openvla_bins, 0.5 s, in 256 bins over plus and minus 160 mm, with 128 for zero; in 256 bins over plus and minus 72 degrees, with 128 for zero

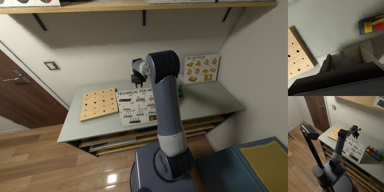R -42 -83 811, -1 54 84, 99 -10 7, 30. Base. Head -9 49. Camera 1598, 0 -65 -76

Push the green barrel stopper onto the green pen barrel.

37 148 111 124 127 125 70 128 128 128 128 128
